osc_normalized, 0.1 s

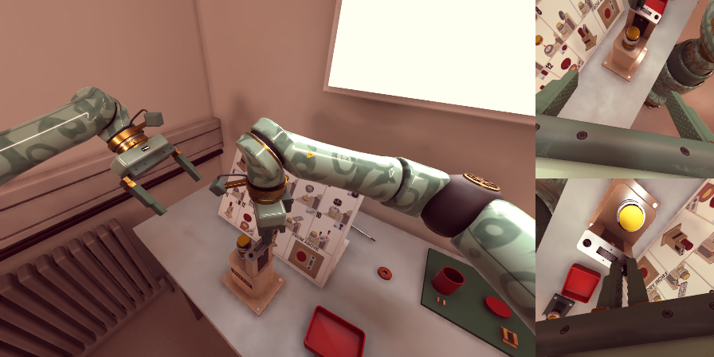R 445 15 192, 1 0 -100, 98 22 1, 8. L 505 210 260, -19 -62 -76, -96 29 0, 110. Base. Camera 172 4 542, 81 3 -59, 3 -100 0

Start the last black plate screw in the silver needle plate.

[0.000, 0.000, 0.000, 0.002, 0.002, -0.325, 1.00, 0.000, 0.000, 0.000, 0.000, 0.000, 0.000, -1.00, 0.000, 0.000, 0.000]
